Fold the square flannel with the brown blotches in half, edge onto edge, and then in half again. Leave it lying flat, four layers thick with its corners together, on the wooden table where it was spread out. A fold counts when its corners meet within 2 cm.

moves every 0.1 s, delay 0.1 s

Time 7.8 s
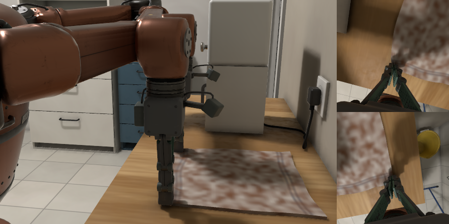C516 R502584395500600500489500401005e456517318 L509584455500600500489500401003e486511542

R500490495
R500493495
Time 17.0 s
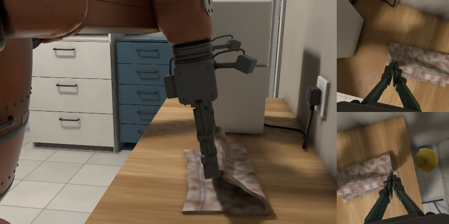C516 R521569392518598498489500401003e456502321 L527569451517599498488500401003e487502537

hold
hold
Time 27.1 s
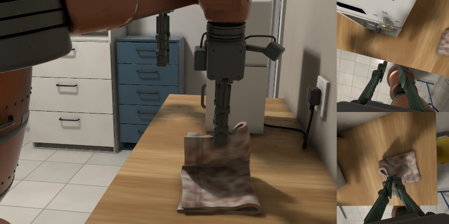C516 R527562409502598518492518402007e465505333 L500537496500600500484500401040e453488571

R496531456507500500500
R497529463506500500500
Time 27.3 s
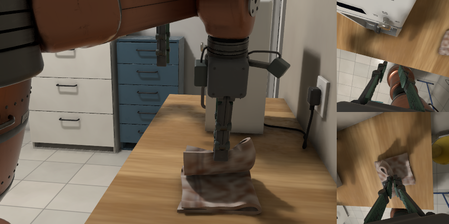C516 R527566403502598522492522403007e461508326 L500537496500600500484500401040e453487571

R497523473
R498516482502500499500
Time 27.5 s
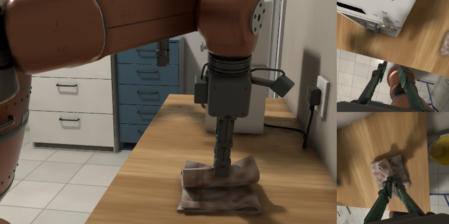C516 R526572395502597526492526404007e458512320 L500537496500600500484500401040e453488571

R499509490
hold
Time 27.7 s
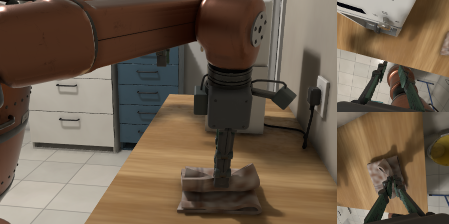C516 R526574393502596527492527404007e455514318 L500537496500600500484500401040e453488571

hold
hold
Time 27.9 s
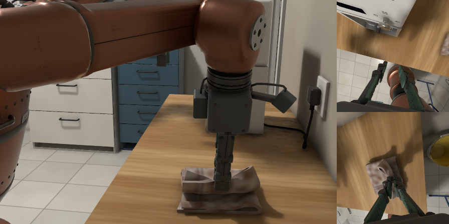C516 R526575392502596527492527404007e455514317 L500537496500600500484500401040e453487571

R499500500
hold
R499500500501500500538
hold
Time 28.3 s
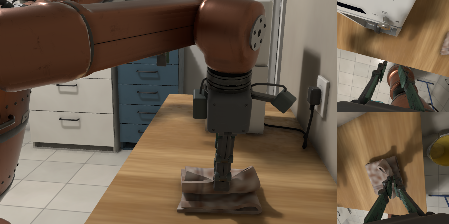C516 R526575391502596527492527404007e455514317 L500537496500600500484500401040e454487571

hold
hold
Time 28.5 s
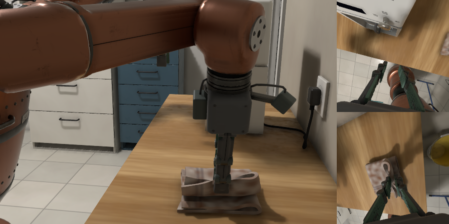C516 R526575391502596527492528404017e454514316 L500537496500600500484500401040e454487571

hold
hold
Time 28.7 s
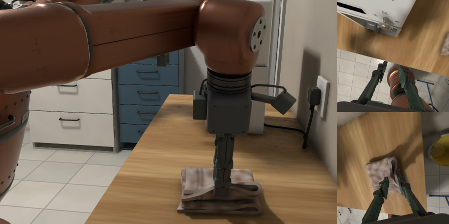C516 R525575391502596528492528404029e454514316 L500537496500600500484500401040e454487571

hold
hold
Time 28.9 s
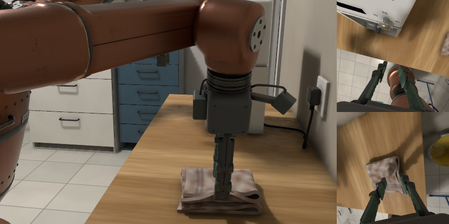C516 R526575391502596528492528404045e454514316 L500537496500600500484500401040e454487571

R500498500
R500492498
R500483495
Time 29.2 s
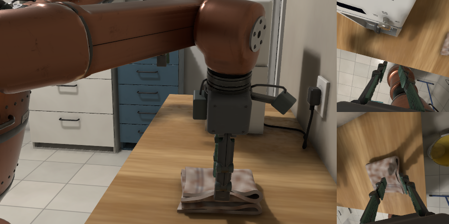C516 R526575391502596528492528404045e454514316 L500537496500600500484500401040e454487571

R499469489
R498456482
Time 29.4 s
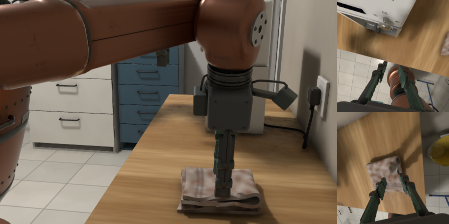C516 R526572391502596528492528404046e454514316 L500537496500600500484500401040e454487571

R497448476e490473493
R497446472
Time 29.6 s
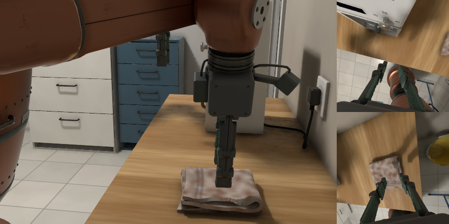C516 R525566388503596528492528404046e453511315 L500537496500600500484500401040e454487571

R497448472
R497454474
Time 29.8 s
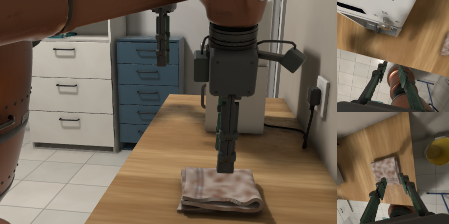C516 R525559385503596528492528404046e451507314 L500537496500600500484500401040e454488571

R498464479
R498474485
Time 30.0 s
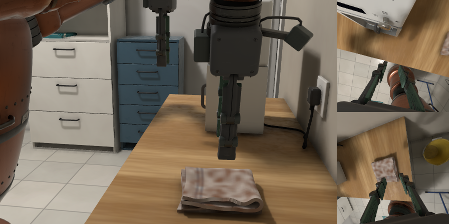C516 R525552380503596528492528404046e449503313 L500537496500600500484500401040e454488571

hold
R499493495
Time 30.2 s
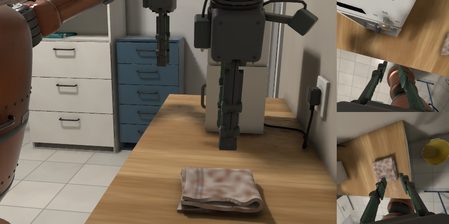C516 R524547378503596528492528404045e448501312 L500537496500600500484500401040e454488571

hold
R500498500
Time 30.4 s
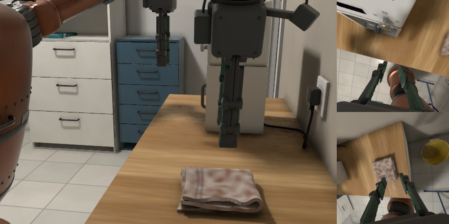C516 R524545377502596528492528404046e448501312 L500537496500600500484500401040e454488571

hold
hold
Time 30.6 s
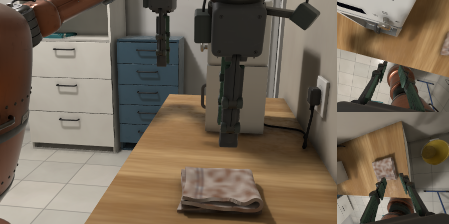C516 R524545376502596528492528404046e448501312 L500537496500600500484500401040e454488571

hold
hold
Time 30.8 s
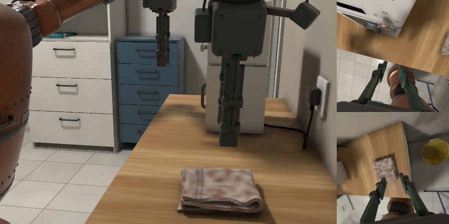C516 R524545377502596528492528404046e448501312 L500537496500600500484500401040e454488571

hold
hold
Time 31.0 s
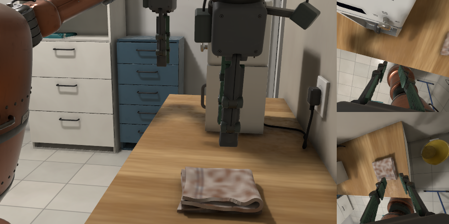C516 R524545377502596528492528404046e448501312 L500537496500600500484500401040e454488571

hold
hold
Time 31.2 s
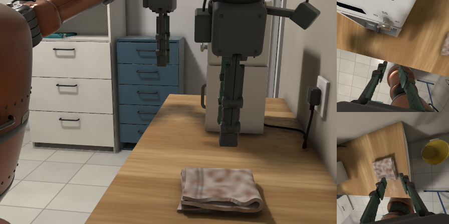C516 R524545377502596528492528404046e448501312 L500537496500600500484500401040e454488571

done
